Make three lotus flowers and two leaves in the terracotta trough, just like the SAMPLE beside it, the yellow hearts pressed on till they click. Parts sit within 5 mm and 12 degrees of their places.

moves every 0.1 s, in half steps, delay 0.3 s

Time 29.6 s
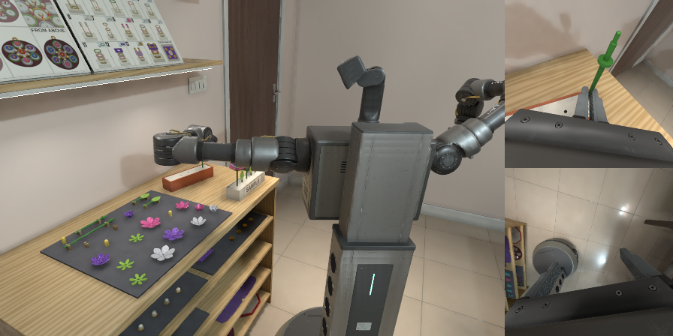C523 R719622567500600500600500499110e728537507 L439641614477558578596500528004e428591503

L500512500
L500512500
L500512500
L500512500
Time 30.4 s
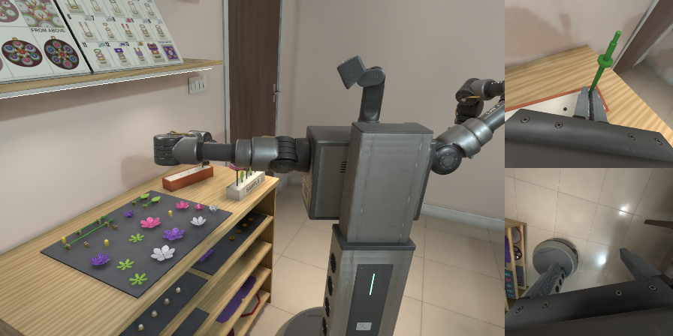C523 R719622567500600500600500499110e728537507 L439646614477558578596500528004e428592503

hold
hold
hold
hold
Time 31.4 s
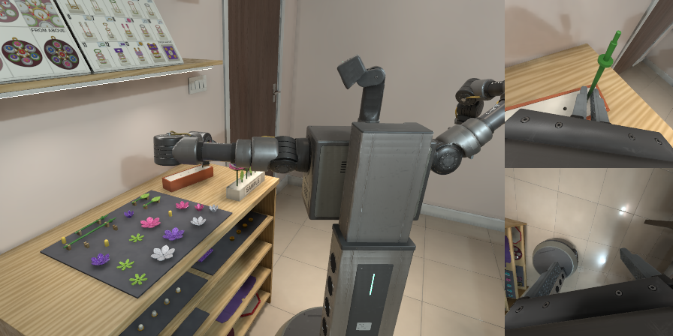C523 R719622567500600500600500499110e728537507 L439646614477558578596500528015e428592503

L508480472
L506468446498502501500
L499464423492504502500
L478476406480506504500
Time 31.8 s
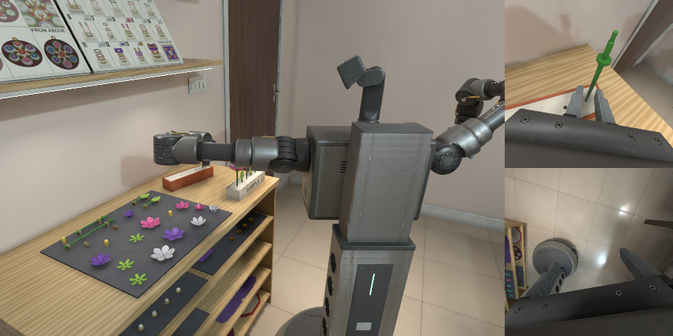C523 R719622567500600500600500499110e728537507 L440646613477558578596500528021e428591503

L455496401470508505500
L438510400464510505500
L432514402462510505500
L432514400462512505500
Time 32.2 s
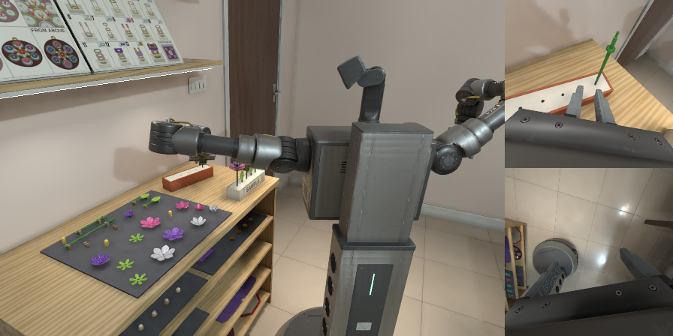C523 R719622567500600500600500499110e728537507 L437640597478564574597504525021e430578492

L432512400462512505503
L432512400464512505500
L433512399464512505500e519462481
L433510399464512505500e516468491
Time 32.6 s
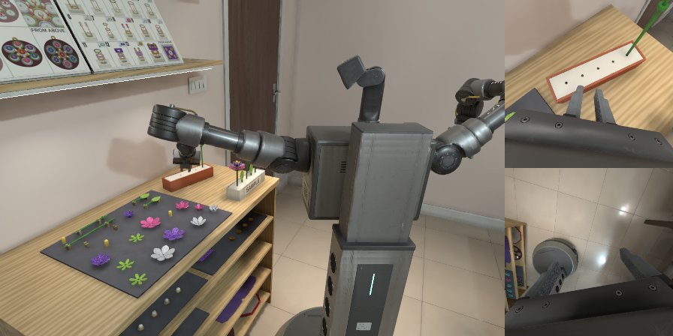C523 R719622567500600500600500499110e728537507 L424643577480580556598514515021e434564481

L433510399464512505500
L433510399464512505500
L433510397464512505500
L433508397463514503500
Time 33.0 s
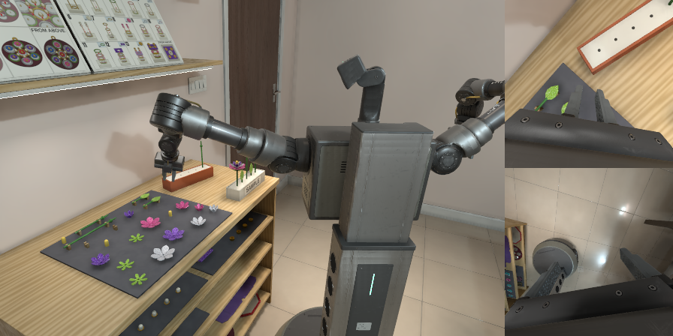C523 R719622567500600500600500499110e728536507 L408645553481592534598520500024e439554477

L433508397463514503500
L433506399463512503500
L433506397463512503500
L433506399463512503500
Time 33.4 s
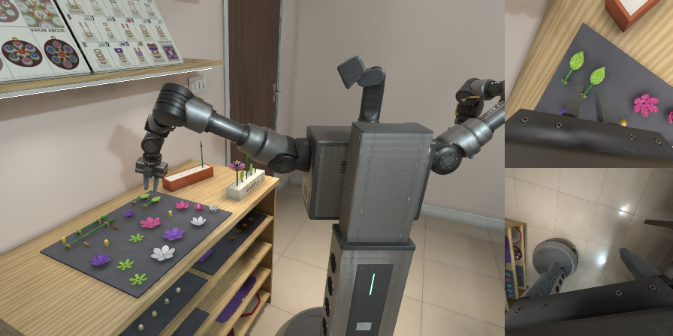C523 R719622567500600500600500499110e728537507 L396647535481597514597521487024e441550479

L433506399463514503500
L433504399463514503500
L431502398463512501500
L433502397463512501500
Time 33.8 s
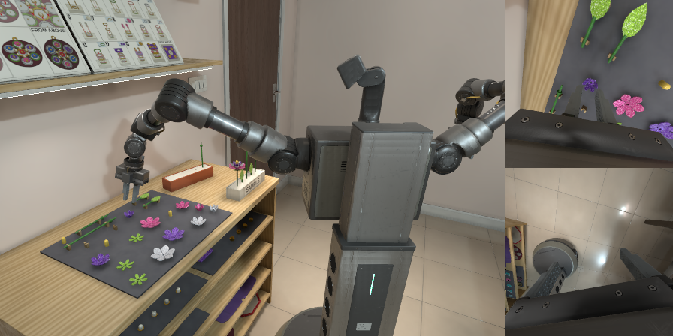C523 R719622567500600500600500499110e728537507 L382648514480597490595517474024e440548487

L433502399463512501500
L435502403465512500500
L438504406466512500500
L450510427473510500500
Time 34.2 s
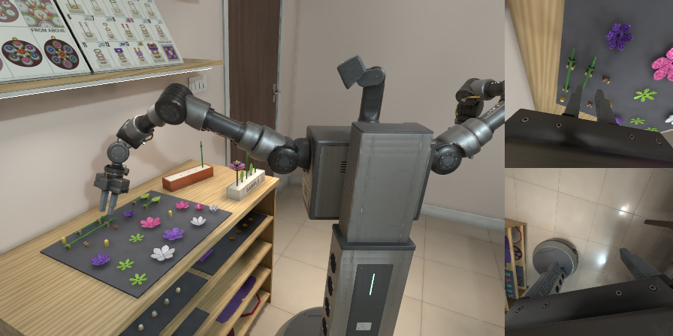C523 R719622567500600500600500499110e728537507 L368648494477592468592509461024e437552497

L469520455484506501500
L488520481492502502500
hold
L500502500
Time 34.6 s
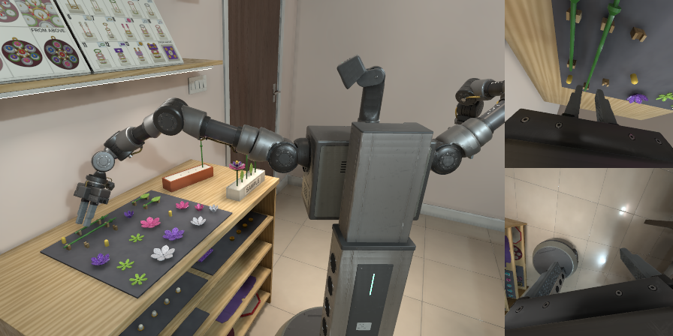C523 R719622567500600500600500499110e728537507 L357650477475583451589500454024e433564504

L500500500500500500500
hold
hold
L501514502
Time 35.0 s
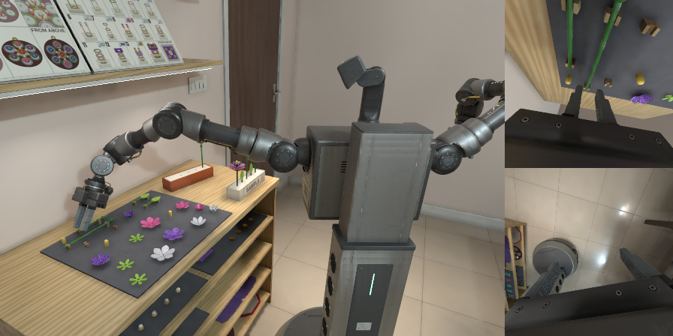C523 R719622567500600500600500499110e728536507 L356652475474582449588500453024e432567505

L501528502
L501538502e492530494
L500540500
L502534499
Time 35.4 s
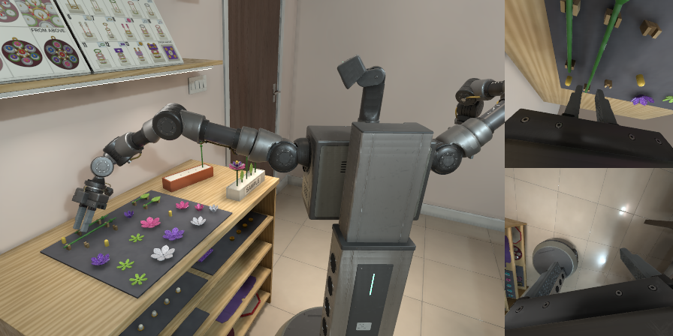C523 R719622567500600500600500499110e728536507 L356654475474582449588499453024e432569505

L500524500
L500510500
L500504500
hold
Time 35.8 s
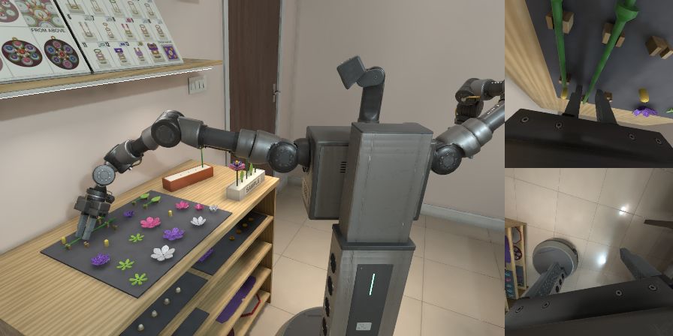C523 R719622567500600500600500499110e728537507 L356661475474582449588499453024e430574504

L502500499500500500475
hold
hold
L500500500
hold
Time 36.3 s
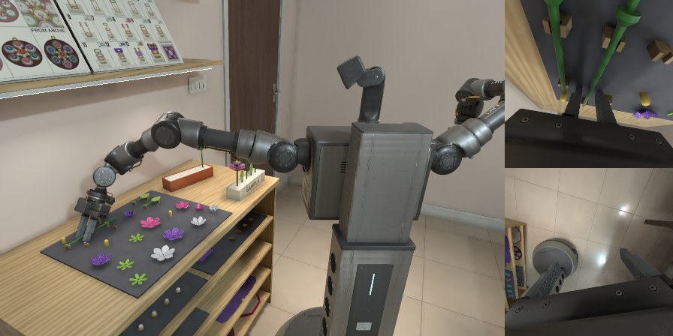C523 R719622567500600500600500499110e728537507 L356662475474582449588499453018e430575504

hold
L500496500
L500478500
L502456506502500501500
L516444533513496500500
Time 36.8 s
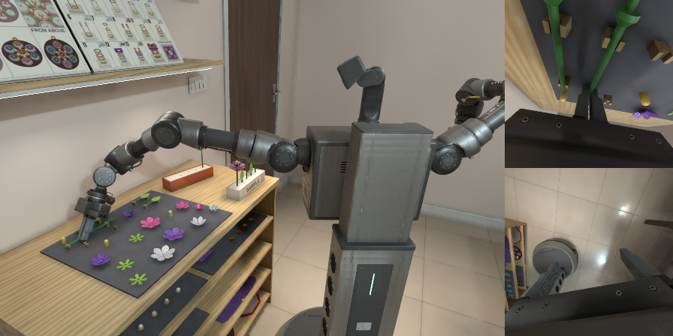C523 R719622567500600500600500499110e728537507 L356662475474582449588499453004e430575504

L536446562523492501500
L549458585532490501500
L555472596537488499500
L556480600539486498500
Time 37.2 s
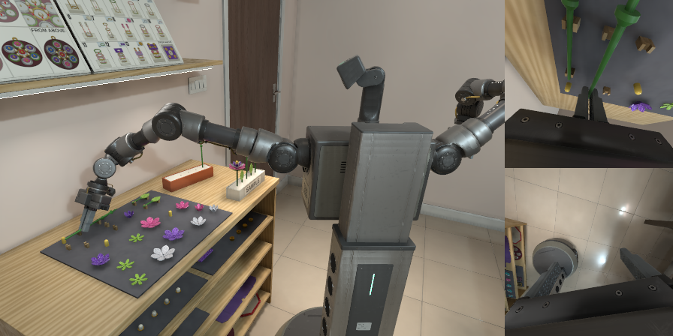C523 R719622567500600500600500499110e728537507 L358654480474585454589502455004e432568504

L556480602539486498500e519460452
L557478604539486498500e518468449
L557476604539486498500e516476449
L558476606539486498500
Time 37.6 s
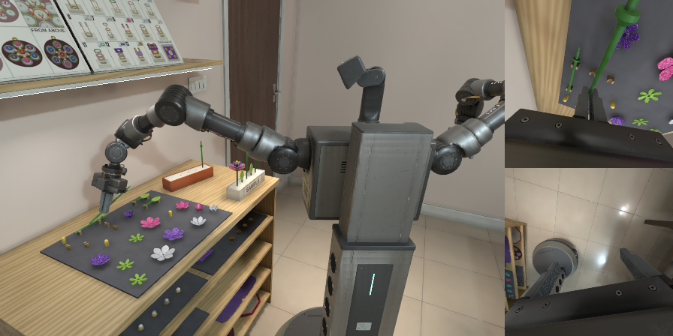C523 R719622567500600500600500499110e728537507 L369648499477594474593513465004e437553498

L558476608539486496500
L556476606539486496500
L556476606541486496500
L558476606541486496500
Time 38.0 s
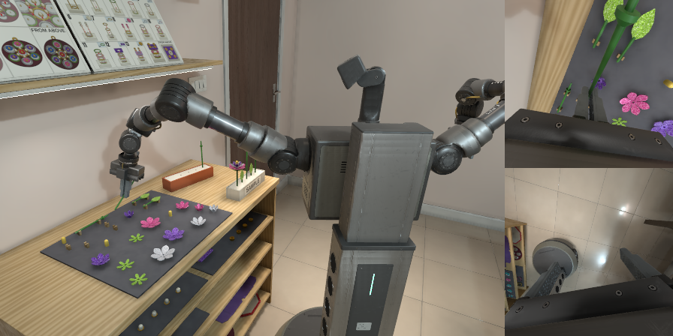C523 R719622567500600500600500499110e728537507 L381643520479598498596520478004e440548487

L557476604539486496500
L557478604539488496500
L557478604538488495500
L558480606540488494500
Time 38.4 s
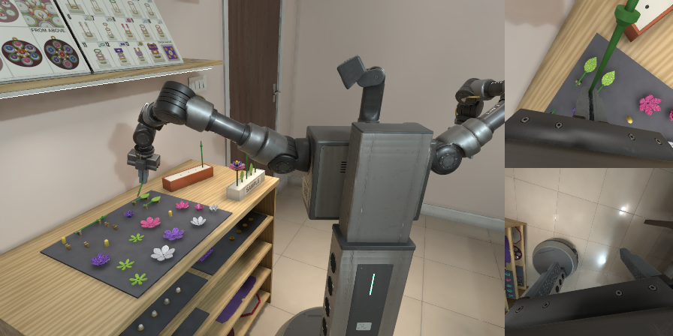C523 R719622567500600500600500499110e728537507 L393638541480595523597521494004e442548479

L555482604540488494500
L555484604538488495500
L557486604538488495500
L557490604538488495500e474556518
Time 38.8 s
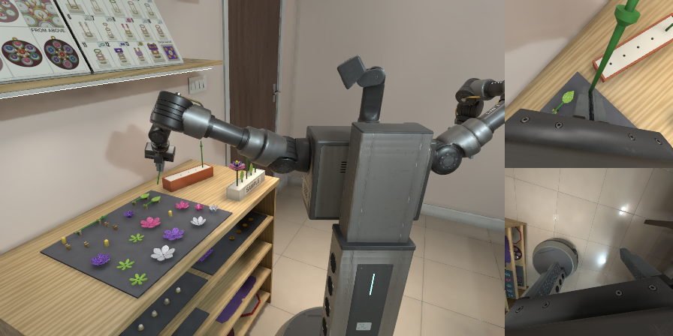C523 R719622567500600500600500499110e728537507 L404633562480587546598518508004e440554475

L554494601540488494500
L551502597537490493500
L546510588534492494500
L534520563524494497500
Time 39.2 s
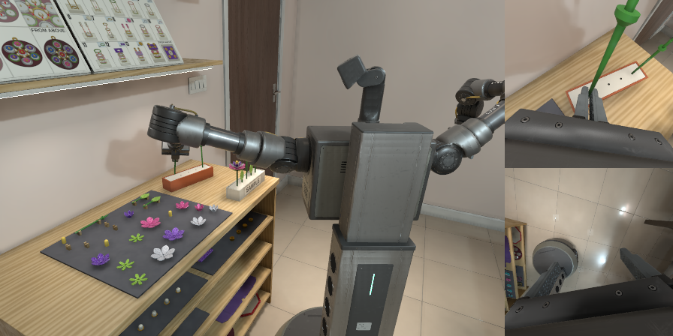C523 R719622567500600500600500499110e728537507 L416631583479573566597510521004e435563477

L519524534514496498500
L507518510
L502508501502500499500
hold
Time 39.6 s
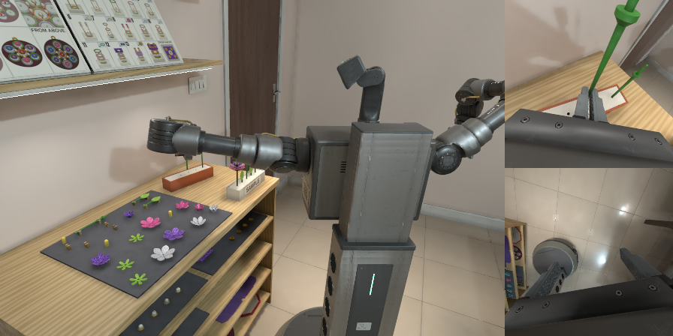C523 R719622567500600500600500499110e728537507 L424634599477558578596501527004e431575485

hold
hold
L501500498
L500504494
L501506491
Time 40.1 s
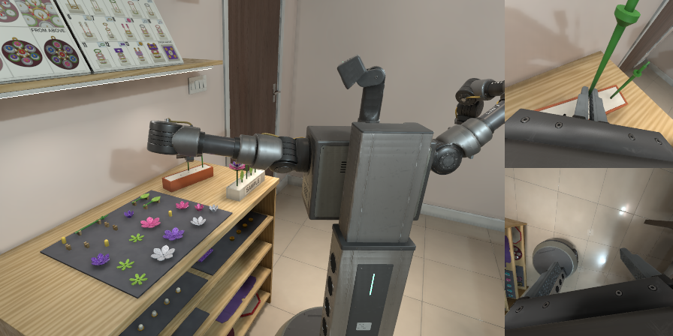C523 R719622567500600500600500499110e728537507 L425635600477557579596500528004e430576486

L500510494
L499510498
L500512500
L500512500
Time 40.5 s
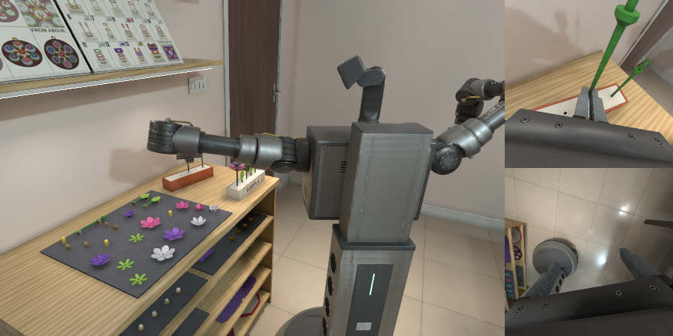C523 R719622567500600500600500499110e728537507 L425636599477558579596500528004e431575485

L500512500
L500512500
L499512498
L500512500
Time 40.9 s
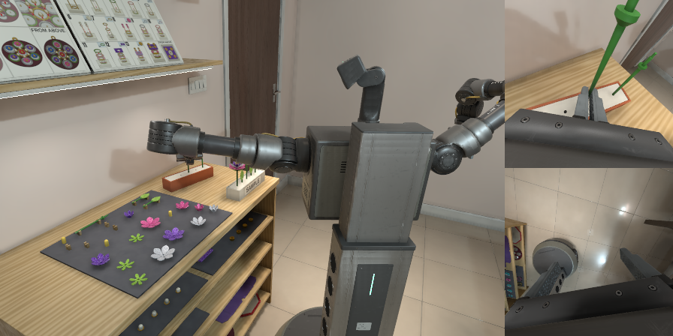C523 R719622567500600500600500499110e728537507 L425639598477558579596500527004e430576485

L500512500
L500512500
L500512500
L502512499
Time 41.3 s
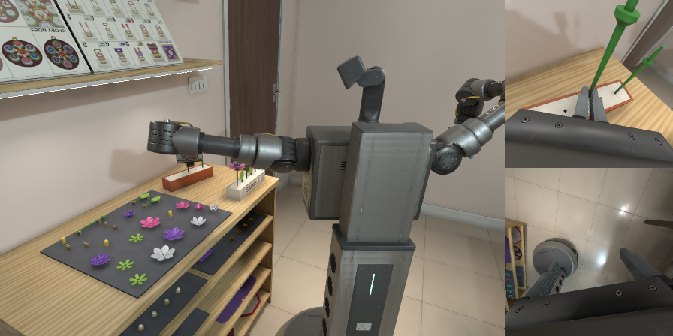C523 R719622567500600500600500499110e728537507 L425641598477558579596500528004e430576486

L502512499
L500512500
L500512500
L500512500
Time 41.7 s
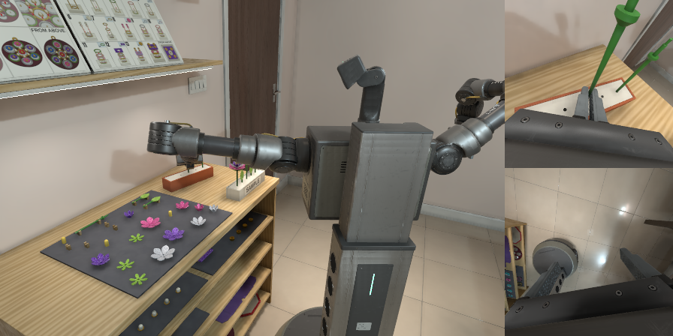C523 R719622567500600500600500499110e728537507 L425644598477558579596500528004e430577487

L500512500
L500512500
L500500500
hold
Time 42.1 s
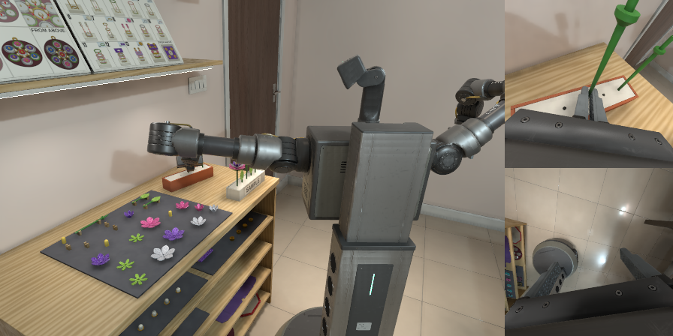C523 R719622567500600500600500499110e728537507 L425646598477558579596500528004e430578488

hold
hold
hold
hold
